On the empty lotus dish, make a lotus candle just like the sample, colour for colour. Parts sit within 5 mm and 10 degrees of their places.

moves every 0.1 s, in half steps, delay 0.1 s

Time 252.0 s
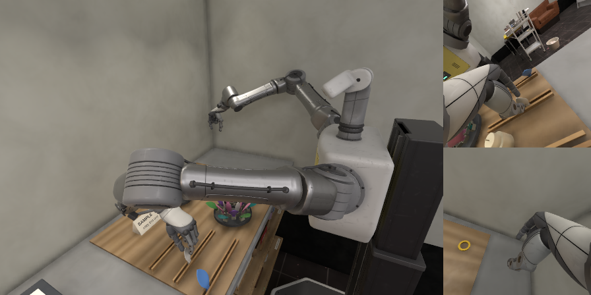C522 R489595566500600500427500568034t513516634i516586635m507548580r489544571e598530548 L468640384514599493412516546008t516467634i516432636m507453580r489456571e471549339

L501500498
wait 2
Lt500499500i500503500
Lt501496500i501506500
Li501506500
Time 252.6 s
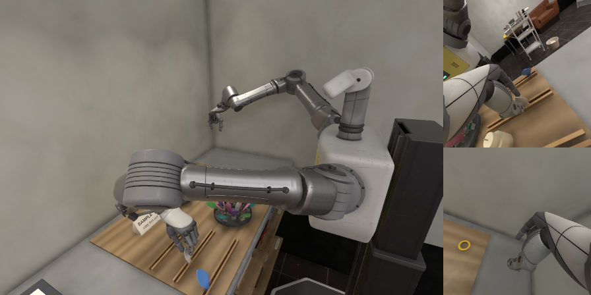C522 R489595566500600500427500568034t513516634i516586635m507548580r489544571e598530548 L468640384514599493412515546007t516466634i517434636m507453580r489456571e471549339

Lt501496500i501506499
Lt501497501i501506500
Lt500497500i500505500
Lt501496500i500505500
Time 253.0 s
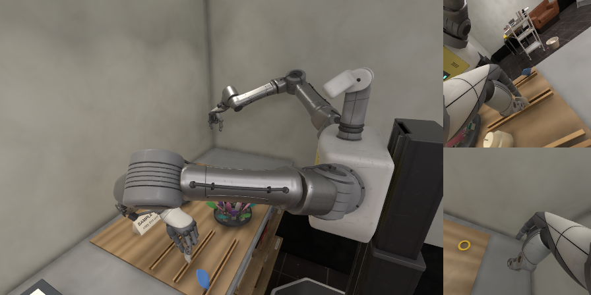C522 R489595566500600500427500568034t513516634i516586635m507548580r489544571e598530548 L468640384514599493412515546000t516462635i518441636m507453580r489456571e471549339

Lt501495500i500501500
Lt500499500i500502499
Lt500496499i501507498m500500499
Lt501494497i502510496m500500496r500500497
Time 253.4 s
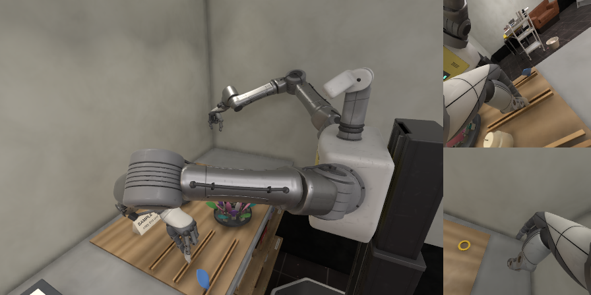C522 R489595566500600500427500568034t513516634i516586635m507548580r489544571e598530548 L468640384514599493412515546000t517460635i518442636m507453580r489456571e471549339

L501488498t501493498i502510497
L501478498t501492498m500500497r500500497
L503466499t500492498m500500497r500500497
L503462499t501492497m500500497r500500497e505482503
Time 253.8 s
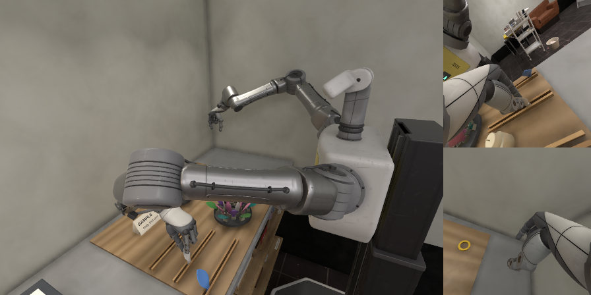C522 R489595566500600500427500568034t513516634i516586635m507548580r489544571e598530548 L468638384514599494412515545000t517459635i518444636m507453576r489456568e472547338

L503464499t501492497m500500497r500500497e506480502
L503472499t501492497m500500497r500499497
L500484500
Lt501492498m500499498r500499498
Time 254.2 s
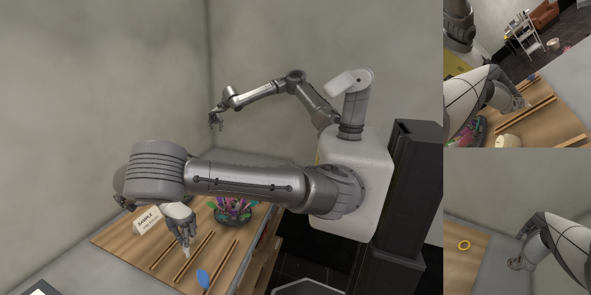C522 R489595566500600500427500568034t513516634i516586635m507548580r489544571e598530548 L468631384514599494412515546000t517459634i518444636m507453572r489456563e473543337

L501498498
hold
hold
hold
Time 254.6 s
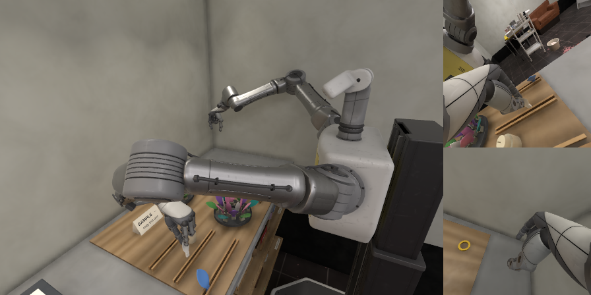C522 R489595566500600500427500568034t513516634i516586635m507548580r489544571e598530548 L468631384514599493412515546000t517459634i518444636m507452570r489455562e473543337

L506490506500504500500
L511480512500510500500
L521464526499518502500
L530450539501526503500
L539434554502534501500
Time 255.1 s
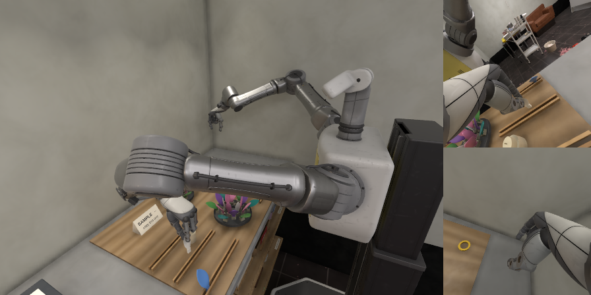C522 R489595566500600500427500568034t513516634i516586635m507548580r489544571e598530548 L471626388513599492417515553000t517459634i518444636m507452570r489455562e473539341

L545424563502542501500
L549426571502546501500e511452579
L553436573502548501500
L555450577502550501500
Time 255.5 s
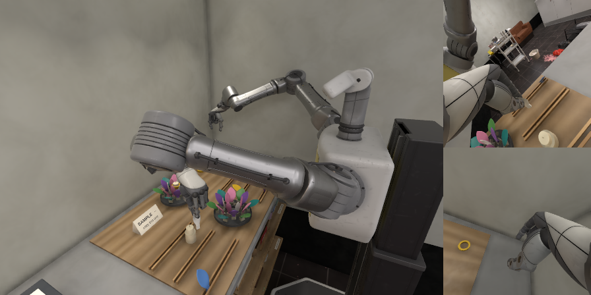C522 R489595566500600500427500568034t513516634i516586635m507548580r489544571e598530548 L480611401509599490436513576000t517459634i518444636m507452570r489455562e475530355

L555464577502554501500
L557482578502554501500
L557494578502554501500e521486607
L557506578502554501500e527488608
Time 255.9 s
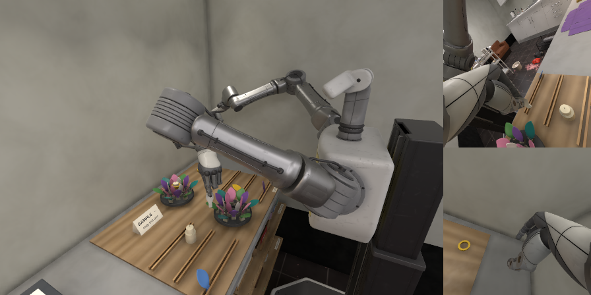C522 R489595566500600500427500568034t513516634i516586635m507548580r489544571e598530548 L491605418503599489470512595000t517459634i518444636m507452570r489455562e479525376

L557516578504554501500e542480611
L555528577504552501500e544488608
L553538576504552501500e540506603
L551552572506550499500e533526596
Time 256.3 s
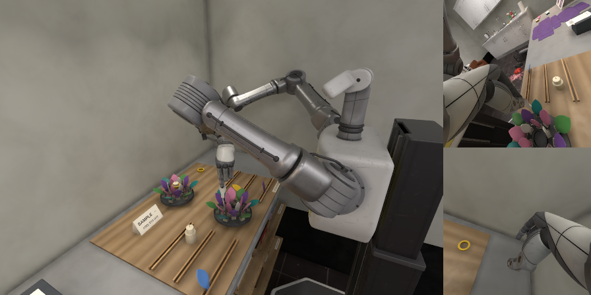C522 R489595566500600500427500568034t513516634i516586635m507548580r489544571e598530548 L502610435499599490508511599000t517459634i518444636m507452570r489455562e487523398

L549560568504548498500
L542558556503542499500
L534550546504532501500
L522540529504520501500
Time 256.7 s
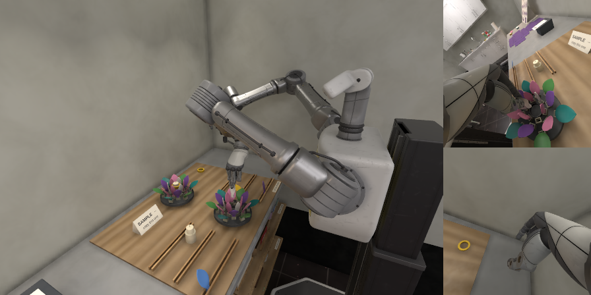C522 R489595566500600500427500568034t513516634i516586635m507548580r489544571e598530548 L511622449496600491539509592000t517459634i518444636m507452570r489455562e494530415

L511528512503510499500
L503514499503504499500
L501504498
Lt503492497m500500499r500499500
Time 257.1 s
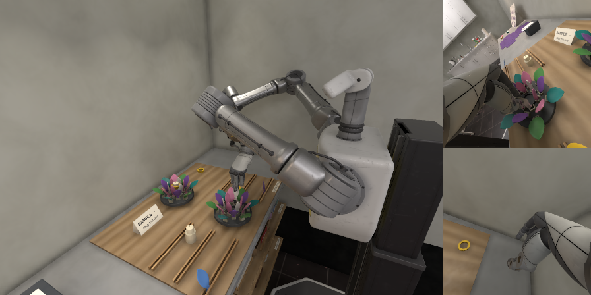C522 R489595566500600500427500568034t513516634i516586635m507548580r489544571e598530548 L513627452496600493546508589000t517459634i518444636m507452570r489455562e494532417

Lt503492497
Lt503492497
Lt503492498
L499498494t503492498
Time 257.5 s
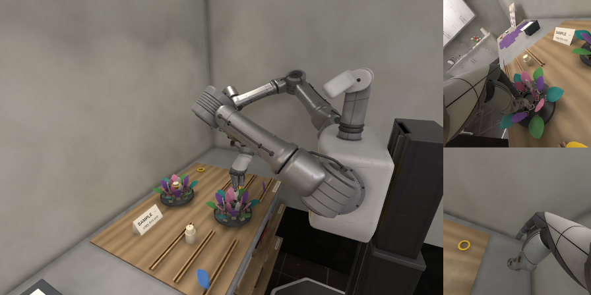C522 R489595566500600500427500568034t513516634i516586635m507548580r489544571e598530548 L513627452496600493546508589000t517459634i518444636m507452569r489454562e494532417

Lt503492498
Lt503492498
Lt503492498
Lt503492498
Lt503492498
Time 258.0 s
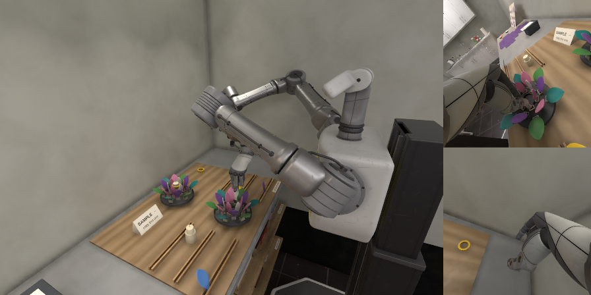C522 R489595566500600500427500568034t513516634i516586635m507548580r489544571e598530548 L513627452496600493546508589000t517459634i518444636m507452569r489454562e494532417

L499502497t503492497
L499508497499502502500t503492497
L501512498496502502500t503492497
L502512497t503492498
L502512497t504492498
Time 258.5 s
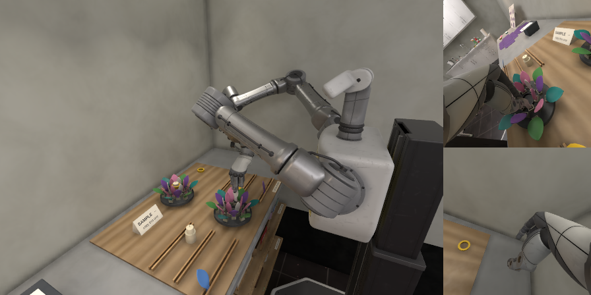C522 R489595566500600500427500568034t513516634i516586635m507548580r489544571e598530548 L513629452495600492546510588000t517459634i518444636m507452569r489454562e495534419

L501514496t504492498
L499512497t504492498
L499510497t504492498
L501506498t504492498
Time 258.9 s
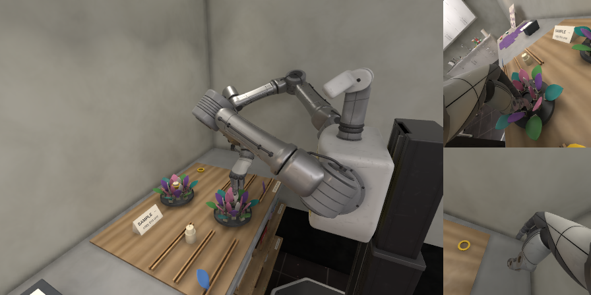C522 R489595566500600500427500568034t513516634i516586635m507548580r489544571e598530548 L513632451495600492546510588000t517459634i518444636m507452569r489454562e494536420

Lt504492498
Lt504492498
Lt504492498
Lt504492497
L501500496t504492497
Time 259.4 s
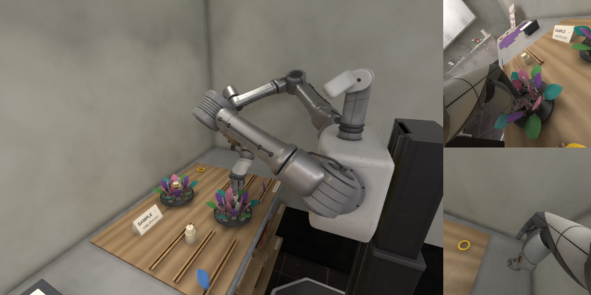C522 R489595566500600500427500568034t513516634i516586635m507548580r489544571e598530548 L513632452495600492546510588000t517459634i518444636m507452569r489454562e494536420

L501492496t504492498
L501484498502502501500t504492498
L501478498t504492498
L502480497t504492497
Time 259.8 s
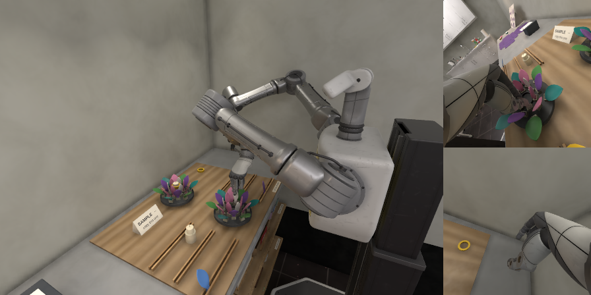C522 R489595566500600500427500568034t513516634i516586635m507548580r489544571e598530548 L513630452495600492547509588000t517459634i518444636m507452569r489454562e495534419

L501488496t504492497
Lt504492498
Lt504492498
Lt504492498
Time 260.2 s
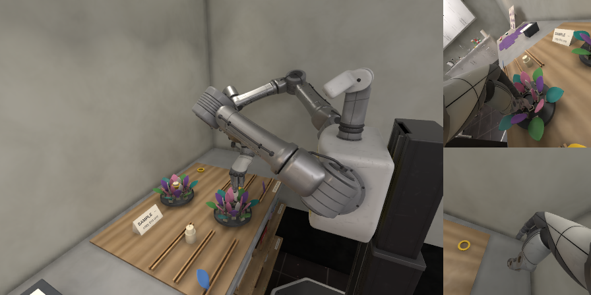C522 R489595566500600500427500568034t513516634i516586635m507548580r489544571e598530548 L513628451494600492547509588000t517459634i518444636m507452569r489454562e495533418

L503500499494490501500t504492498
L503504502488476504500t504492498
L502506501487474506500t504492498
L501508498493486503500t504492497
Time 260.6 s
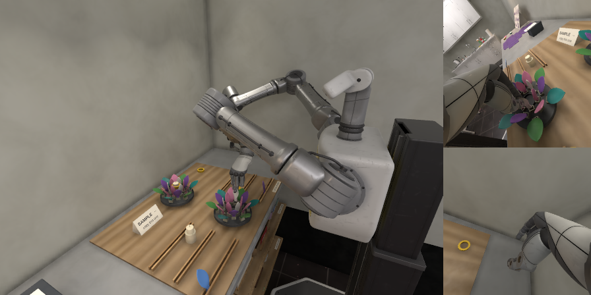C522 R489595566500600500427500568034t513516634i516586635m507548580r489544571e598530548 L513628452494599486537515592000t517459634i518444636m507452569r489454562e496536422

L502510497t504492497e503510509
L502512497500500500500t504492497e505506508
L501514498t504492498
L501514498t504492498
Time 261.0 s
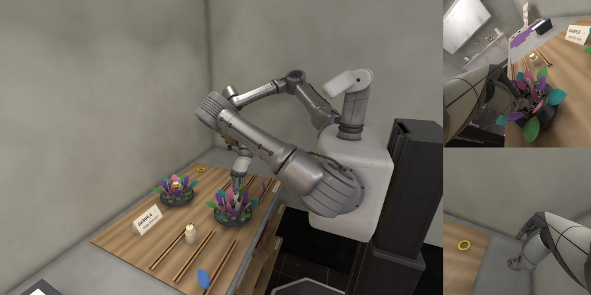C522 R489595566500600500427500568034t513516634i516586635m507548580r489544571e598530548 L513631452494598484534517593000t517459634i518444636m507452569r489454562e496538423

L499512497t504492498
L499510497t504492498
L501508496t504492498
L502504497t504492498
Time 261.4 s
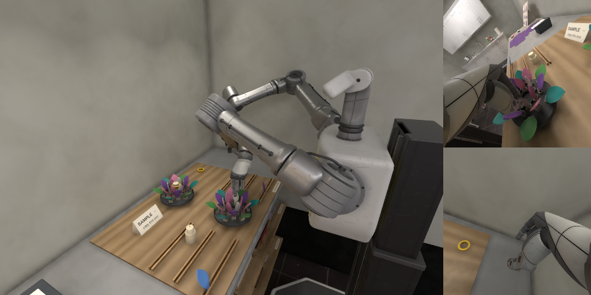C522 R489595566500600500427500568034t513516634i516586635m507548580r489544571e598530548 L513634452494598484534517593000t517459634i518444636m507452569r489454562e496539424

Lt504492498
L501498498t504492497
Lt504492497
Lt502496499i500504499
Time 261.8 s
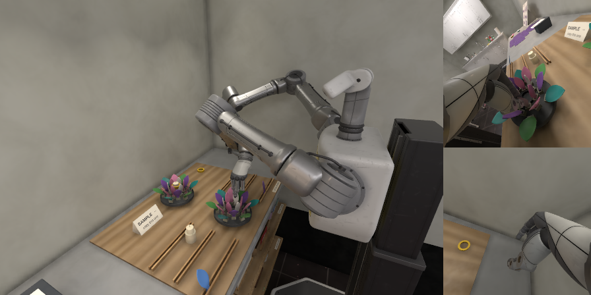C522 R489595566500600500427500568034t513516634i516586635m507548580r489544571e598530548 L513634452494598484534517593000t517459634i518444636m507452569r489454562e496540424

L499498497499500497500t500500501i500500501
Lt500501500
L502500497502500501500i500499500
L502498497t500500499
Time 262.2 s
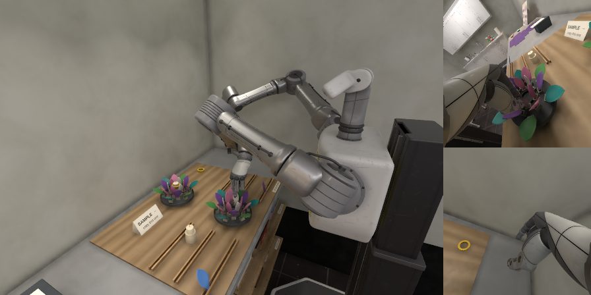C522 R489595566500600500427500568034t513516634i516586635m507548580r489544571e598530548 L513634452495599484534517593000t517462635i518444636m507452569r489454562e496540423

L501492498t500501500i500497500
L501486498t500504500i499489501m500500501
L503480499t499505500i498483500m500501505r500501504
L502474501i498485500m500500506r500502507
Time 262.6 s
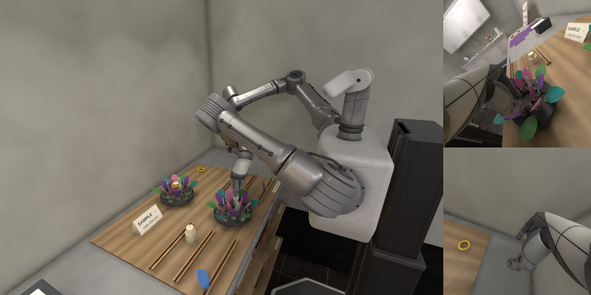C522 R489595566500600500427500568034t513516634i516586635m507548580r489544571e598530548 L513632452494599484534517593005t516465635i518437638m507452571r489455563e496538423

L502468501t500501500i499497498m500500507r500502507
L502472501t501498500i500503499m500500505
Lt501497500m500501504r500500502
Lm500500502r500500502
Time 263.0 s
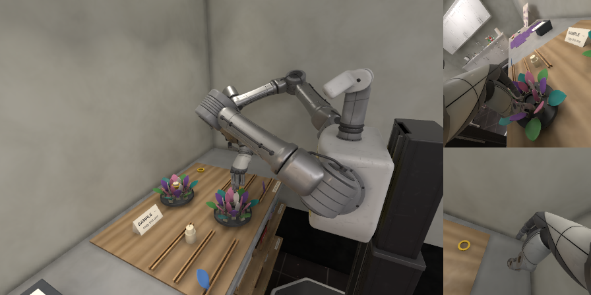C522 R489595566500600500427500568034t513516634i516586635m507548580r489544571e598530548 L513627453494599484534517593006t516465635i517434635m507453579r489456570e497535422

hold
hold
L497488491500496500500t499504500i499496500
L486480481502490501500t499507500i499493500
L461482460504478501500t498510500i499490500
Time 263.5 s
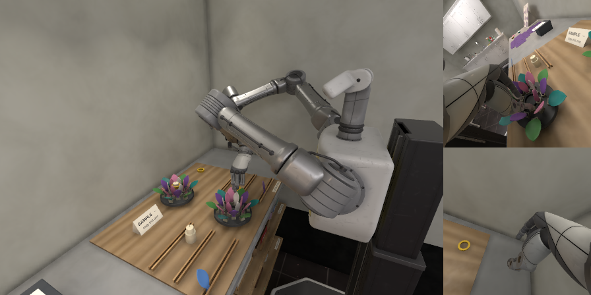C522 R489595566500600500427500568034t513516634i516586635m507548580r489544571e598530548 L512626452494599484532517593008t516466635i517433635m507453580r489457571e495534420

L437490440507466497500t499509500i500491500
L420496421509456497500
L414498415508450498500e437498392
L413498414507448500500e446498388
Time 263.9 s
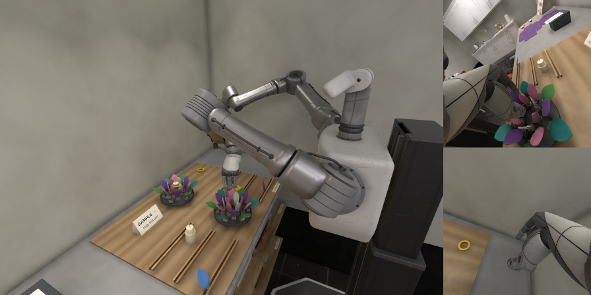C522 R489595566500600500427500568034t513516634i516586635m507548580r489544571e598530548 L499624439499599489507511599022t514476634i517423635m507453580r489457572e483533400

L413498417509450501500e454504388
L414504415509450501500e460510386
L416510414508452503500
L419516419508454503500
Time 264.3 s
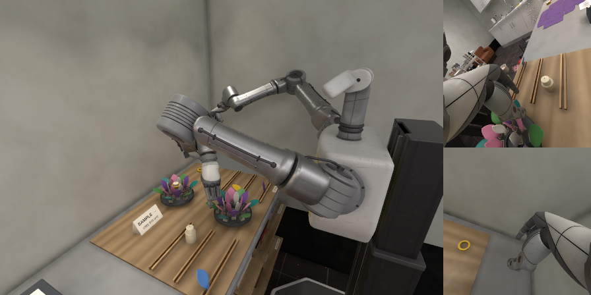C522 R489595566500600500427500568034t513516634i516586635m507548580r489544571e598530548 L481625422502600495471505596023t514476634i517422635m507453580r489457572e475534376

L429520430507458504500
L452522449505470503500
L474520471502484504500
L490512489
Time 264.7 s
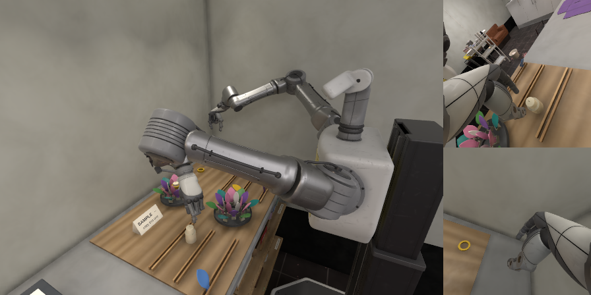C522 R489595566500600500427500568034t513516634i516586635m507548580r489544571e598530548 L468629410501600500447500585023t514476634i517422635m507453580r489457572e472538362

hold
L503498499500500500500
hold
L501502498
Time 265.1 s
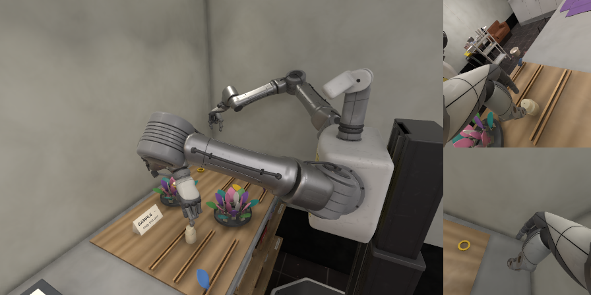C522 R489595566500600500427500568034t513516634i516586635m507548580r489544571e598530548 L468630409500600500446500584023t514476634i517422635m507453580r489457572e472538362

L501518498
L501534498
L501538498
L500534500
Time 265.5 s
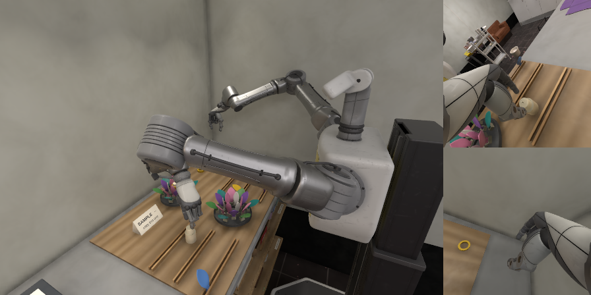C522 R489595566500600500427500568034t513516634i516586635m507548580r489544571e598530548 L468635409500600500446500584023t514476634i517422635m507453580r489457572e470541363

L501524498e496514514
L502514497
hold
hold
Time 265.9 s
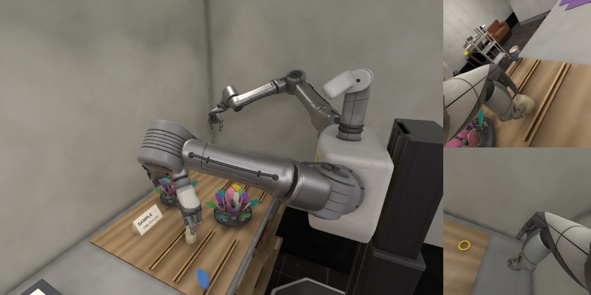C522 R489595566500600500427500568034t513516634i516586635m507548580r489544571e598530548 L467640409500600500446500584023t514476634i517422635m507453580r489457572e470543365

L501500498
hold
hold
hold
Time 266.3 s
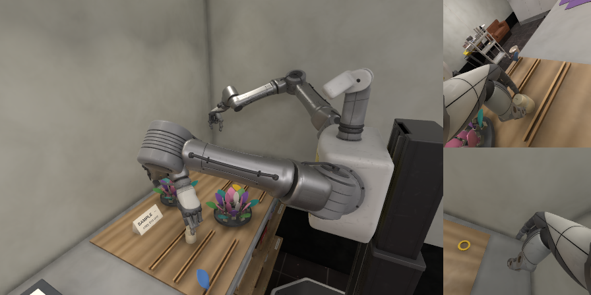C522 R489595566500600500427500568034t513516634i516586635m507548580r489544571e598530548 L467640409500600500446500584023t514476634i517422635m507453580r489457572e470543365

Lt501495500i500503500
Lt501493500i500504500
Li500504500
Lt501495500i500504500
Lt501496500i500505500
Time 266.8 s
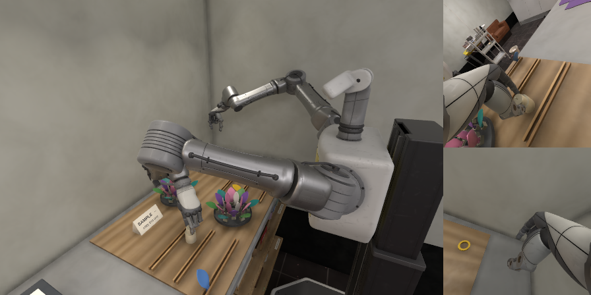C522 R489595566500600500427500568034t513516634i516586635m507548580r489544571e598530548 L467640409500600500446500584014t515470635i517427635m507453580r489457572e470543365

Lt501495500
Lt500498499i500502499
Lt500493498i500506498m500500499r500500498
Lt501489496i501510497m500500496r500500497
Lt501488497i501511498r500500497
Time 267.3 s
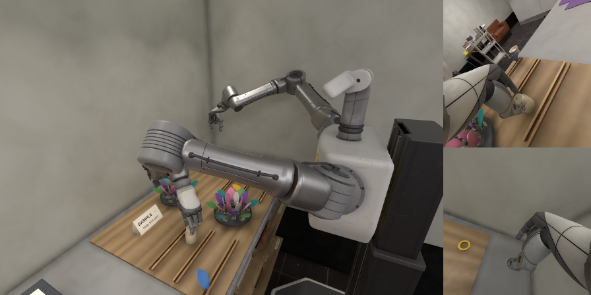C522 R489595566500600500427500568034t513516634i516586635m507548580r489544571e598530548 L467640409500600500446500584011t516468634i516428635m507452579r489456570e470543365

Lt501489497i502511497m500500497r500500497
Lt501490497m500500497r500500497
L501490498t500489497m500500497r500500497
L501480498t500489497m500500497r500500497
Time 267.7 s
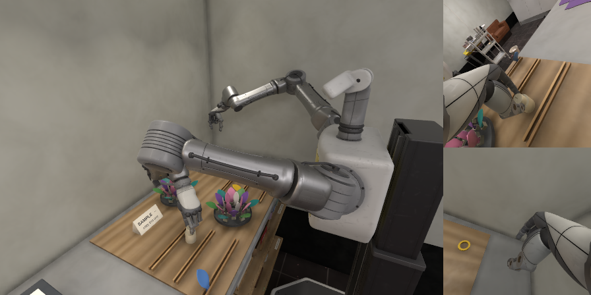C522 R489595566500600500427500568034t513516634i516586635m507548580r489544571e598530548 L467640409500600500446500584011t516467634i517429635m507452574r489456566e470543365

L504458501t501489497m500500497r500499497
L508432503500498500500t500489497m500500497r500499497
L513404506500496500500t500489497m500500497r500499497
L518384512500494500500t500489497m500499497r500499498e523444491
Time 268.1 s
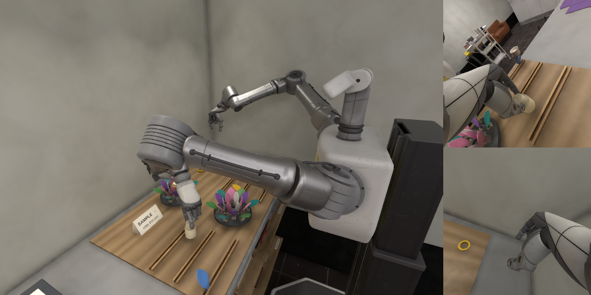C522 R489595566500600500427500568034t513516634i516586635m507548580r489544571e598530548 L468629410500600500446500584011t516467634i517429635m507452570r489455562e473536362

L536386526500488500500t500489497e526444505
L560404547498478499500t500489497r500498499e523454523
L583434566498470499500t500489497e517470540
L597462578500466500500t500489497e512482551
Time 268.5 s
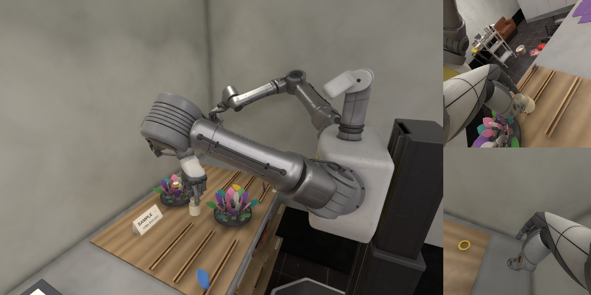C522 R489595566500600500427500568034t513516634i516586635m507548580r489544571e598530548 L477608417499600500436499577011t516467634i517429635m507451568r489454560e478525364

L602488581501462498500t500489497e508494558
L604508582501462498500t500489497e506504561
L597536575502464497500t500489497e501518565
L581568563502470497500t500489497
